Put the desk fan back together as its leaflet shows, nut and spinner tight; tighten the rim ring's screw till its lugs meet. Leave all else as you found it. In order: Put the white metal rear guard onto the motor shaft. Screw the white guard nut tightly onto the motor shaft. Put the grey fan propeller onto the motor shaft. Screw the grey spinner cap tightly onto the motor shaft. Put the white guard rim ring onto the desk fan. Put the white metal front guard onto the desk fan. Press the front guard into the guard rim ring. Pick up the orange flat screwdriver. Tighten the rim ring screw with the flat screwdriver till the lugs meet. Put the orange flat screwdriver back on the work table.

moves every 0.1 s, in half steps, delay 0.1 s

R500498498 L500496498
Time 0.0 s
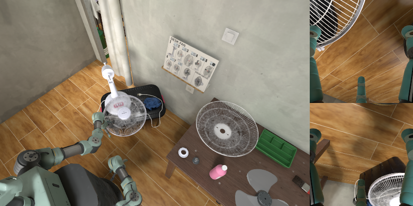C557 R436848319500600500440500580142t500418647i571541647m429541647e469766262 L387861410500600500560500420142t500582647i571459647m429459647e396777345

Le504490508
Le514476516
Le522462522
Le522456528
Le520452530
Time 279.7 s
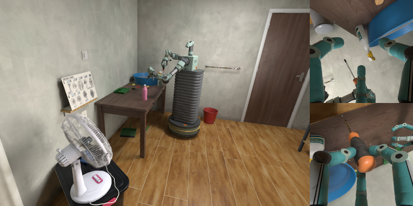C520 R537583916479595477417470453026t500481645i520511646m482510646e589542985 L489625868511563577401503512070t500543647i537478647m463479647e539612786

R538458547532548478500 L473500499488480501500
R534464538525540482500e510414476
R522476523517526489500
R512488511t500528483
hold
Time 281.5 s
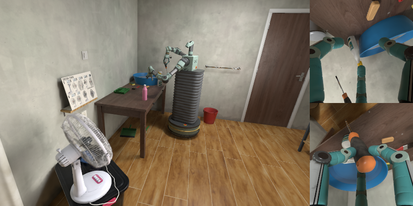C520 R543576925489599500404489474026t500481645i520511646m482511646e592525981 L484626868502568573400503500070t500543647i537478647m463479647e538611787

L502496501500498500500
L500498500498496499500
L497502501497494501500
L492506503496490500500
L487510502496486500500
L483514502496480500500e500502504
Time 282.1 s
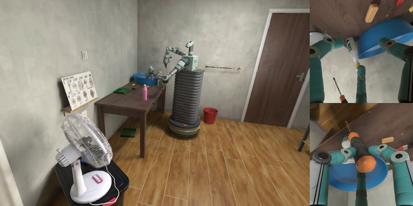C520 R543576925489599500404489474026t500481645i520511646m482511646e592525981 L483627868499569572400503495070t500543647i537478647m463479647e538612788

L478518502495476502500e501502503
L476518503495474502500e501502503
L471520503494470503500e502504505
L467520503494468503500e502506505
L463520501494464506500e502506505
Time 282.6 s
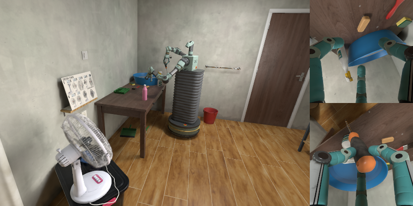C520 R543576925489599500404489474026t500481645i520511646m482511646e592525981 L476632868484572567403502476070t500543647i537478647m463479647e539612787

Rt501527484 L459520501497462510500e502508505
L457516500498460512500e504508505
L454512501501460514500e504508505
L454506501504460518500e503508506
L455502503505462521500e506508506
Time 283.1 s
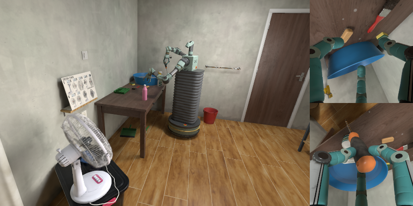C520 R543576925489599500404489474026t500481645i520511646m482511646e592525981 L466636868461571559414494450070t500543646i537478647m463479647e540614787

L456494506508464524500e506510506
L459488510513466527500e506510506
L464480513516470529500e506512506
L470472518519476533500e509512505
L479464523522480536500e509510505
